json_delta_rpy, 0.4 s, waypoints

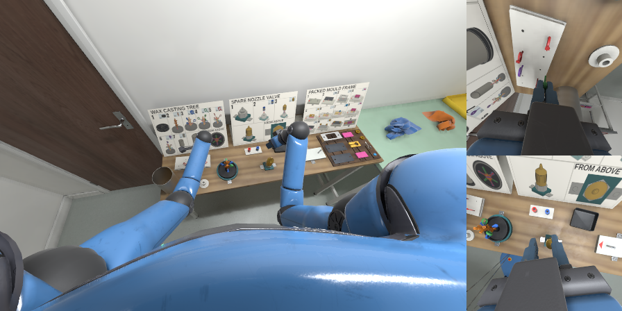R 511 -282 218, 39 15 -91, 35 -94 0, 30. L 559 144 83, 1 43 -90, -100 2 -1, 7. Base. Camera 97 -11 875, 50 -9 -86, -17 -99 0

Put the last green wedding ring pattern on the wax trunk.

{"right": {"position": {"x": -0.5, "y": -0.5, "z": 0.2}}, "left": {"position": {"x": -58.6, "y": -93.2, "z": 27.6}, "rotation": {"roll": -26.5, "pitch": 0.6, "yaw": 22.5}, "grip": 0.00}, "base": {"forward": -0.1, "left": -0.1, "turn_left": 0.0}}
